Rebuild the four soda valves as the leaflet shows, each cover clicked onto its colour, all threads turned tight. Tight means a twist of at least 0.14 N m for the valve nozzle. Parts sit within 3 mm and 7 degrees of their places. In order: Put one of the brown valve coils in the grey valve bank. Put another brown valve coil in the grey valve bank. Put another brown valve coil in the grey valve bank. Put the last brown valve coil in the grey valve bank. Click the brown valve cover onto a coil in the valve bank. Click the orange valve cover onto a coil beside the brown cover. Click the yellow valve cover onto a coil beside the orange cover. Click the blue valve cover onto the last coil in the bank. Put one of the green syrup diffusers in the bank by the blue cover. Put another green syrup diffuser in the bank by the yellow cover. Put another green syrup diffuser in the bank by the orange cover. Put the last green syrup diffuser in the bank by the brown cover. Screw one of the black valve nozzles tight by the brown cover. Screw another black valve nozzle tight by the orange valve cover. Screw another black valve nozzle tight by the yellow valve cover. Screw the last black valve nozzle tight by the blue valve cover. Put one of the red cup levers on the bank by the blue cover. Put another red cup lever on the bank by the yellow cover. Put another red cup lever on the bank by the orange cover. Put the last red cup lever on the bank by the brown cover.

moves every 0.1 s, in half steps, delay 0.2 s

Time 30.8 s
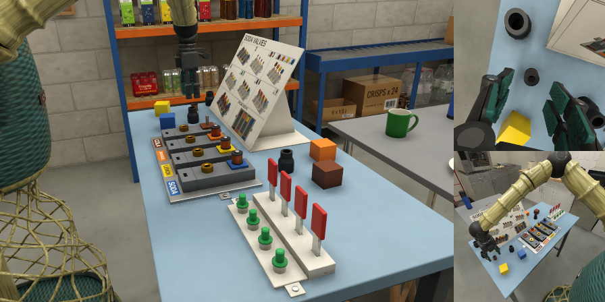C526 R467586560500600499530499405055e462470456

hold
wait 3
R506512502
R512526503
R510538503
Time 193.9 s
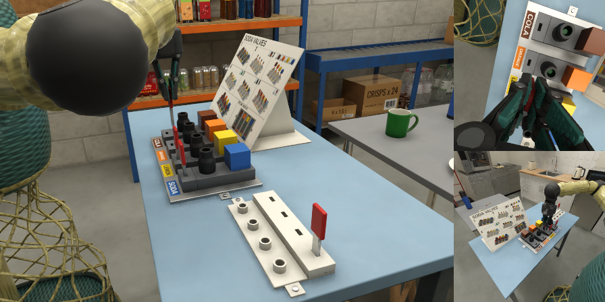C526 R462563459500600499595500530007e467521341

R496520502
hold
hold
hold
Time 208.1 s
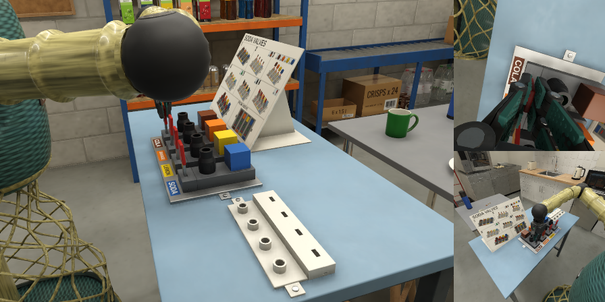C526 R454579483500600500595500530007e479522366

R500500502
hold
hold
hold
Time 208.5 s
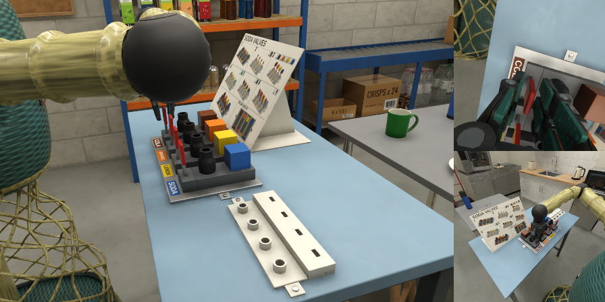C526 R454579483500600500595500530024e480523367

R500478500e500494496
R500454498500500500516e498482496
R498432494e493462491
R497416486500500500540e487454487
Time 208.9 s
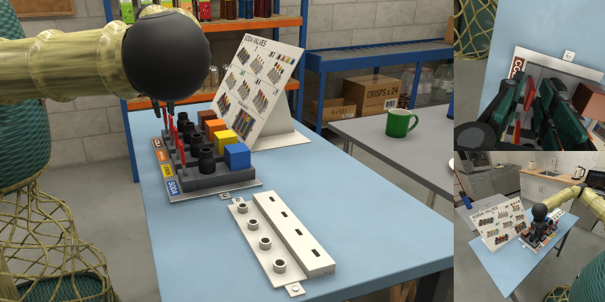C526 R454576483500600500595500530024e479522366

R496410476500500500529e482454477
R497410468500500500528e479458470
R495414462e477464466
R495424462
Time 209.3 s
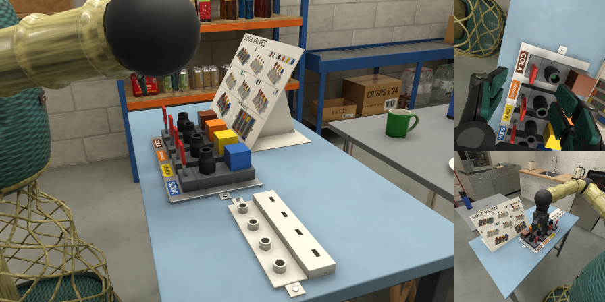C526 R453558479500600500595500530074e477513363

R495452468
R496480478
R499496488
hold
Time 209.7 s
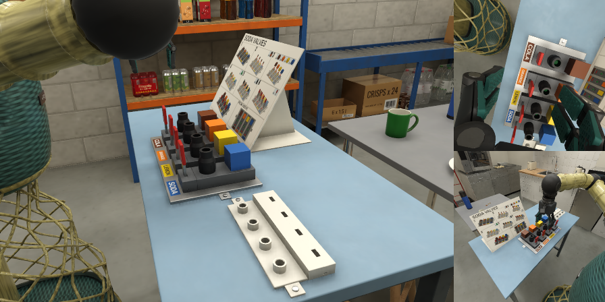C526 R452544471500600501595499530080e471506354

hold
hold
hold
hold
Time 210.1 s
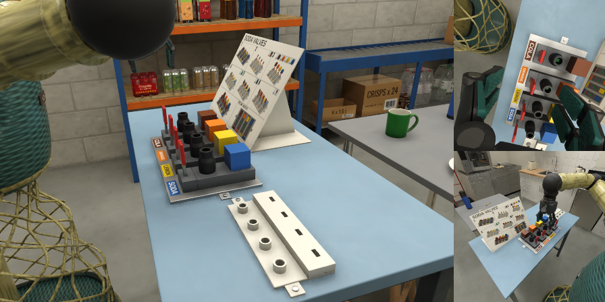C526 R453544471500600500595500530080e471506354

hold
hold
hold
hold
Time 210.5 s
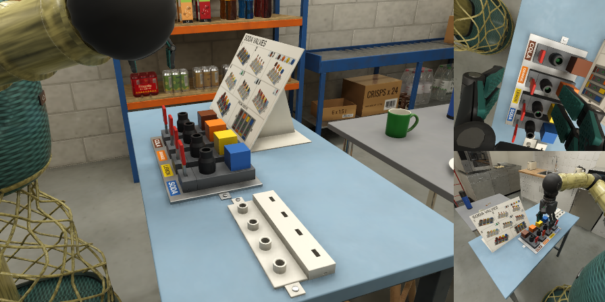C526 R453544470500600500595500530080e471506354

hold
hold
hold
hold
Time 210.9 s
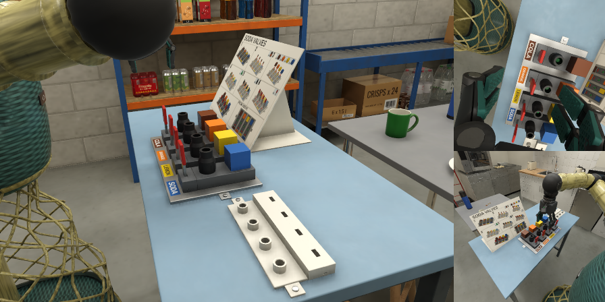C526 R453544470500600500595500530080e471506354

done
